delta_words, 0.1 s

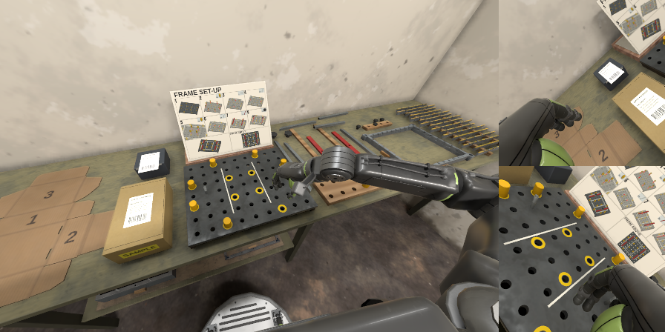R 117 452 336, 0 100 0, -63 0 78, 35, tips 15 22 124, 24 72 125, 6 72 125, -10 40 66, -22 38 59. L -473 212 120, 0 100 0, 18 0 -98, 96, tips 15 12 123, 21 -106 124, 4 -106 125, -13 -107 122, -28 -104 102. Base. Head -10 45. Camera 1390, 0 71 71, 100 0 0

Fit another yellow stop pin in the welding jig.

R right 51 down 1 away 22 cw 5 open 1t500500500i500500500m500500500r500500500l500500500 L right 0 tipaway 0 B500500500 E500500
